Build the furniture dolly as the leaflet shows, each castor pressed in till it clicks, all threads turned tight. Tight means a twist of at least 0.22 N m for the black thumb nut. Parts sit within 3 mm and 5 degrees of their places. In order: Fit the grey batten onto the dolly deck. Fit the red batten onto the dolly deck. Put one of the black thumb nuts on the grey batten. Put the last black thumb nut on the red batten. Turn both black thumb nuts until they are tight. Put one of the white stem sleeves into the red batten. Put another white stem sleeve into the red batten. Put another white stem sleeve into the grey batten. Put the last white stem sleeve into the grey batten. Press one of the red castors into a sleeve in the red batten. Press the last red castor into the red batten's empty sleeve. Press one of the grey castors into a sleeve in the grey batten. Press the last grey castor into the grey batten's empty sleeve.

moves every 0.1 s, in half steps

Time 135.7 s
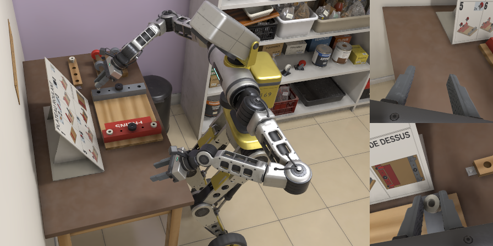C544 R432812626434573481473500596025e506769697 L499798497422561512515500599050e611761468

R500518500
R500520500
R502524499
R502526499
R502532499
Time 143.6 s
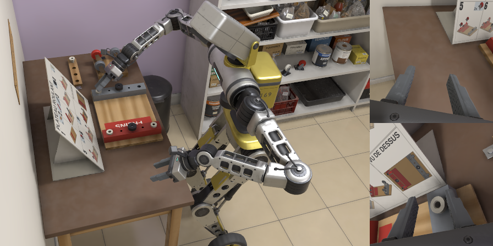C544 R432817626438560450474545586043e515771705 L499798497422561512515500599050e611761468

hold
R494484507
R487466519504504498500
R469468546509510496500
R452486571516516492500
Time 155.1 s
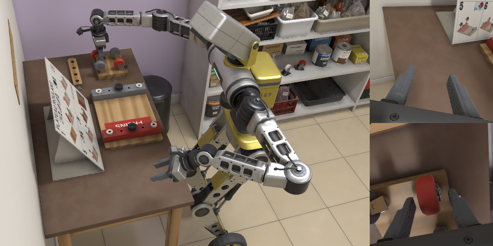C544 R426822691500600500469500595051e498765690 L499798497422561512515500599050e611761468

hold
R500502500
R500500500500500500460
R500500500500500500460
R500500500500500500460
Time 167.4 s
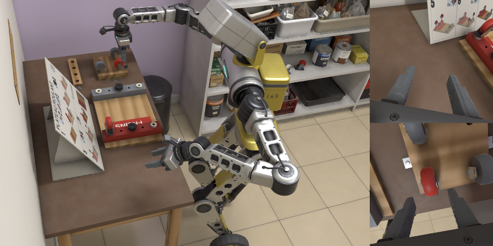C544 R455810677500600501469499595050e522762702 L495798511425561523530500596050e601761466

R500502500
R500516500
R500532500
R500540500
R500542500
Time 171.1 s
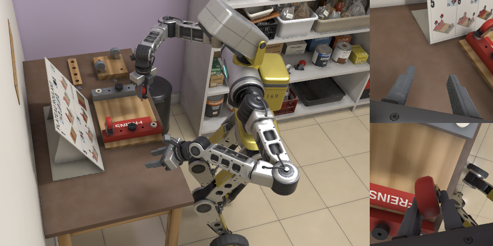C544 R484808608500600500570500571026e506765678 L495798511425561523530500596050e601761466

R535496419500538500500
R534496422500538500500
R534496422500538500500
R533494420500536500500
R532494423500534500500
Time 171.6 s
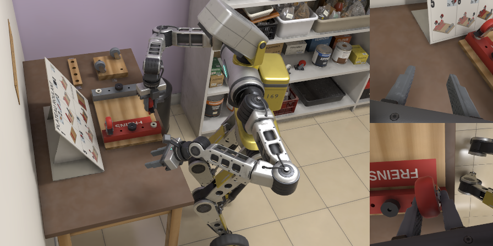C544 R493807588500600501589500546026e501766659 L495798511425561523530500596050e601761466

R527496436498530501500
R522498452498524501500
R512498474
R503498492499504498500
hold
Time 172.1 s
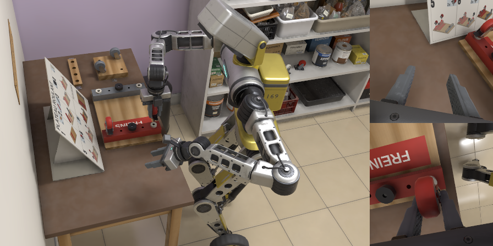C544 R497807578500600500595500530026e500765649 L495799511425561523530500596050e601761466

hold
R500508500501500502500
R500516500
R500520500
R500520500502500499500
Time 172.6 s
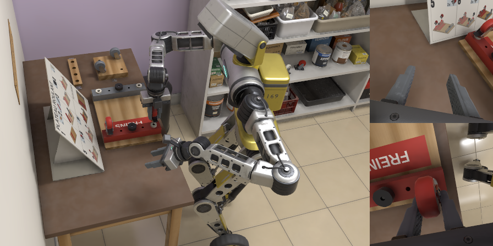C544 R497810578500600500596500530026e500767649 L495798511425561523530500596050e601761466

R501520502
R500520500
R500522500
R500526500
R500530500
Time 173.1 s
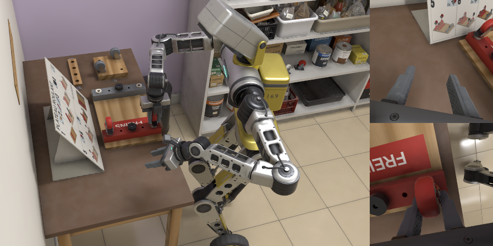C544 R497816578500600501595500530026e501770649 L495798511425561523530500596050e601761466

R500530500
R500536500
R500546500500500500500
R498546501
hold
hold
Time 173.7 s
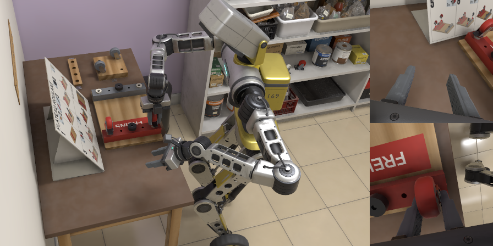C544 R497817578499600500595501530027e501770649 L496798511424561523530500596050e601760466

hold
R498532501
R498518501
R498504501
R498496501
R500492500
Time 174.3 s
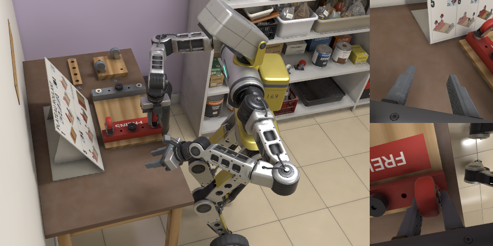C544 R497817578499600500595500530026e501770649 L495799511425561523530500596050e601761466

hold
hold
R500494500500502500524
hold
hold
hold
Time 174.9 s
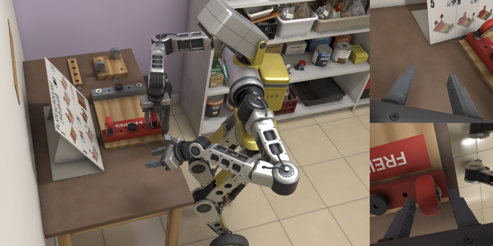C544 R497816578499600500596501529050e501770649 L495798511425561523530500596050e601760466

R500486500
R500460500
R494434512500494500500
R486418531503488501500e493428528
R476430558503480501500e499412554
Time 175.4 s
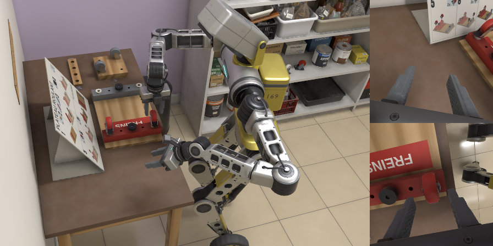C544 R496803581499600501594501533050e500761651 L495799511425561523530500596050e601761466

R466460582502470504500e506444579
R460490597502464504500
R458506602503462505500
R458512602503462505500
R458512602504460505500
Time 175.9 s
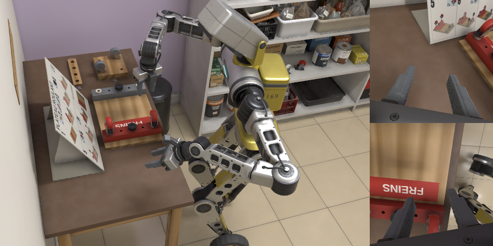C544 R485799606494600501579504561050e504755675 L495798511425561524530500596050e601761466

R457512600504460505500
R457514600503462505500
R457514600503462505500
R457512600504462505500
R459510599504462505500
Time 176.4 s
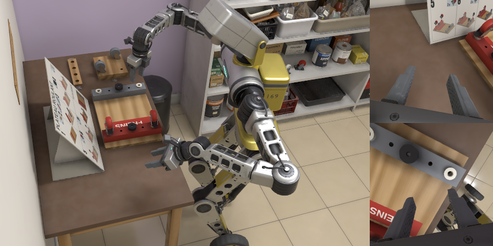C544 R474802633490599501552504585050e515757695 L495798511425561524530500596050e601761466

R457512600503462505500
R457512600503460505500
R457512600503460505500
R459512599503462505500
R459512599503462505500
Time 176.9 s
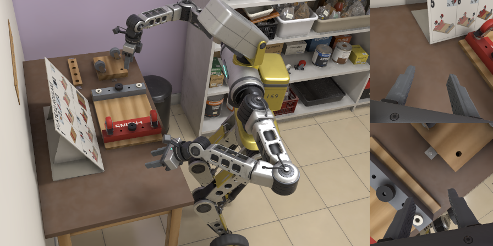C544 R464805657486599499522504597050e526759706 L495798511425561523530500596050e601761466

R459510599503460507500
R457510600503460507500
R459512599504462505500
R458512598504462505500
R462510587503464505500
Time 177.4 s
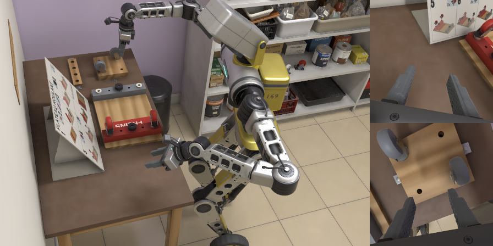C544 R451809687482598495483502599050e531760710 L495798511425561523530500596050e601761466

R469508570503472505500
R480506547502482504500
R492502520501490502500
hold
R499500498
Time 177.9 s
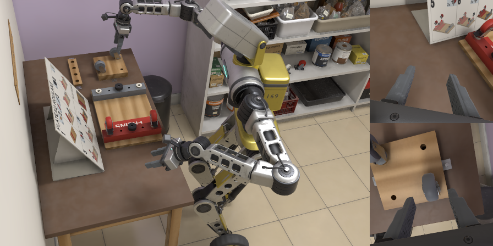C544 R447810698480598493468500595050e529760709 L495798511425561523530500596050e601761466

hold
R500510500
R499524498
R500536500
R500542500
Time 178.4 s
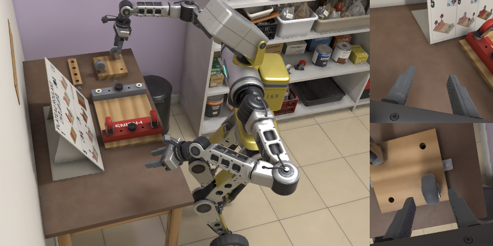C544 R447814698480598493469500595050e529762709 L495798511425561523530500596050e601761466

R500540500
R499534498
R500526500
R500520500
R500512500
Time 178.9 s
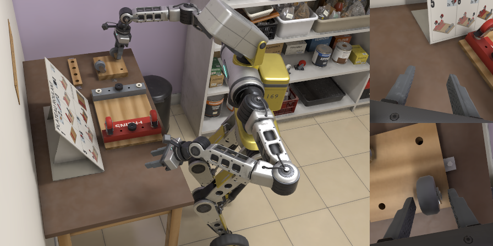C544 R447823698480598493469500595050e529765708 L495798511425561523530500596050e601761466

R500506500
hold
hold
R500498500500502500460
R500498500500500500460
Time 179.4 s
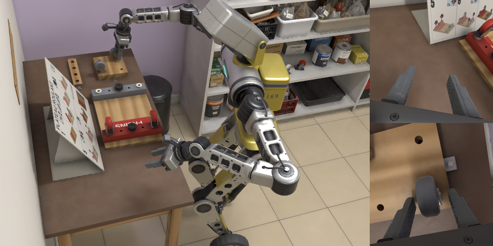C544 R447824698480598493469500595050e529765708 L495798511425561523530500596050e601761466

R500500500500500500460
R500500500500500500490
R500500500500500500490
R500500500500500500490
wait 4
R500472500
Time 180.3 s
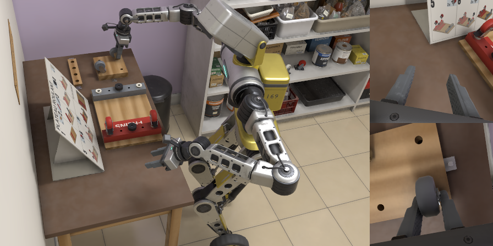C544 R447824698480598493469500595026e529765708 L495798511425561523530500596050e601761466

R499444498500502500500
R497422484500510500500
R494420468500520500500
R491440453500528500500
R490466445500534500500
